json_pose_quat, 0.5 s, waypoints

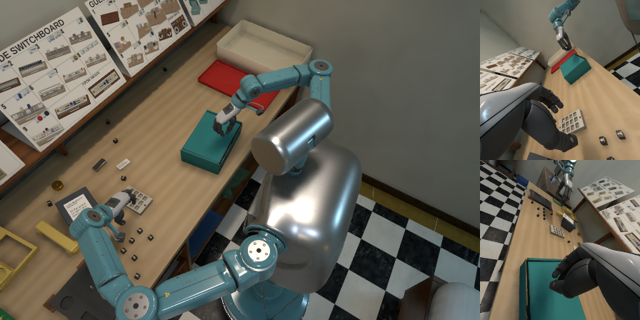R 400 -251 978, -1 0 -100, 65 76 -1, 4, tips 15 37 124, 21 56 125, 4 56 125. L 531 215 979, 3 -17 -98, -18 97 -17, 58, tips 15 -10 124, 21 -83 125, 4 -84 125. Base. Camera 52 552 2017, 18 -55 -81, -90 -42 8
{"right": {"position": [0.400, -0.251, 0.978], "rotation": [0.006, -0.345, -0.938, 0.002], "gripper": 0.004, "thumb": [0.015, 0.037, 0.124], "index": [0.021, 0.056, 0.125], "middle": [0.004, 0.056, 0.125]}, "left": {"position": [0.531, 0.215, 0.979], "rotation": [0.008, -0.090, 0.992, -0.086], "gripper": 0.058, "thumb": [0.015, -0.010, 0.124], "index": [0.021, -0.083, 0.125], "middle": [0.004, -0.084, 0.125]}, "base": [0.000, 0.000, 0.000]}

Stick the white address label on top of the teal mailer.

{"right": {"position": [0.400, -0.250, 0.978]}, "left": {"gripper": 0.071, "thumb": [0.015, 0.012, 0.124], "index": [0.015, -0.106, 0.123], "middle": [0.006, -0.044, 0.079]}}
